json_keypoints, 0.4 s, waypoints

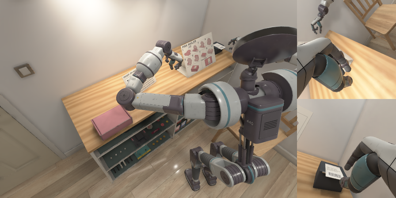R 888 -535 980, 62 26 -74, 76 4 65, 11, tips 22 36 153, 23 80 155, 8 54 93. L 627 185 1045, 21 0 -98, -1 100 0, 12, tips 21 -42 153, 30 -74 155, 6 -74 154. Base. Camera -321 639 1839, 64 -16 -75, -25 -97 -1
{"right": {"points": [814.0, -566.1, 1069.2, 876.4, -535.9, 970.0, 900.0, -534.6, 990.1], "thumb": [21.5, 36.0, 152.9], "index": [23.1, 80.4, 154.7], "middle": [8.4, 54.5, 92.8]}, "left": {"points": [601.9, 184.6, 1162.7, 627.0, 200.7, 1045.4, 627.2, 168.4, 1045.4], "thumb": [21.3, -41.6, 152.8], "index": [30.0, -74.2, 154.5], "middle": [6.1, -74.3, 154.5]}, "base": [0.0, 0.0, 0.000]}

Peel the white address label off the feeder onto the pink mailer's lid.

{"right": {"points": [810.9, -565.4, 981.8, 905.7, -522.0, 920.4, 919.8, -524.7, 948.2], "thumb": [21.7, 35.8, 152.9], "index": [23.0, 80.5, 154.2], "middle": [8.3, 54.4, 92.8]}, "left": {"points": [602.0, 184.5, 1162.6, 627.1, 200.8, 1045.3, 627.3, 168.2, 1045.3], "thumb": [21.3, -41.1, 152.9], "index": [30.0, -74.3, 154.5], "middle": [6.1, -74.2, 154.5]}, "base": [-0.1, 0.2, 0.000]}
